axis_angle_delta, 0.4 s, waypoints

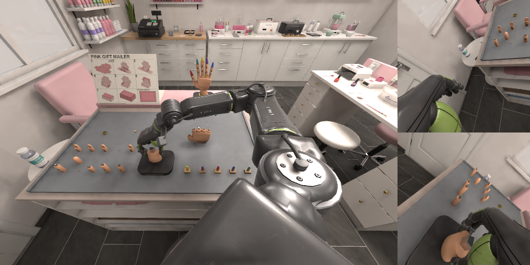R 445 -145 90, -1 0 -100, 69 72 0, 42, tips 15 17 124, 24 74 125, 6 73 125, -10 43 56, -22 42 51. L 388 376 215, 0 0 -100, -100 0 0, 96, tips 15 12 123, 21 -106 124, 4 -106 125, -13 -107 122, -28 -104 102. Base. Head -44 46. Camera 79 -55 544, 50 -48 -72, -69 -72 0

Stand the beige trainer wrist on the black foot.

right position: -0.1 0.0 -3.0; rotation: -0.71 0.59 -0.39 0.4; gripper: 2.6; thumb: 0.4 3.5 -1.0; index: -0.2 -1.7 -0.4; middle: 0.0 -1.5 -0.5; ring: 0.0 0.0 0.0; little: 0.1 0.0 0.1
left position: -0.1 0.0 0.0; rotation: 0.50 -0.74 -0.45 0.1
base: 0.0 0.0 0.0
